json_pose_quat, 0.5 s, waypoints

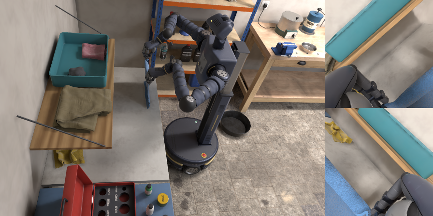R 488 -139 1070, 24 10 -96, 89 38 26, 0, tips 13 40 125, 18 48 125, 4 52 125, -13 47 122, -28 49 109. L 484 110 1070, 26 -3 -97, -96 10 -26, 0, tips 14 -38 125, 22 -53 127, 4 -52 126, -12 -47 121, -27 -49 110. Base. Camera 673 1385 2204, -16 -66 -73, -99 9 13
{"right": {"position": [0.488, -0.139, 1.070], "rotation": [0.073, 0.547, 0.826, 0.111], "gripper": 0.000, "thumb": [0.013, 0.040, 0.125], "index": [0.018, 0.048, 0.125], "middle": [0.004, 0.052, 0.125], "ring": [-0.013, 0.047, 0.122], "little": [-0.028, 0.049, 0.109]}, "left": {"position": [0.484, 0.110, 1.070], "rotation": [0.088, -0.664, 0.736, -0.096], "gripper": 0.000, "thumb": [0.014, -0.038, 0.125], "index": [0.022, -0.053, 0.127], "middle": [0.004, -0.052, 0.126], "ring": [-0.012, -0.047, 0.121], "little": [-0.027, -0.049, 0.110]}, "base": [0.000, 0.000, 0.000]}

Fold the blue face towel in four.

{"right": {"position": [0.522, -0.138, 1.041], "rotation": [0.073, 0.547, 0.826, 0.112], "thumb": [0.017, 0.063, 0.115], "index": [0.019, 0.036, 0.120], "middle": [0.005, 0.047, 0.123]}, "left": {"position": [0.517, 0.112, 1.040], "thumb": [0.017, -0.064, 0.114], "index": [0.020, -0.038, 0.120], "middle": [0.005, -0.044, 0.122]}}
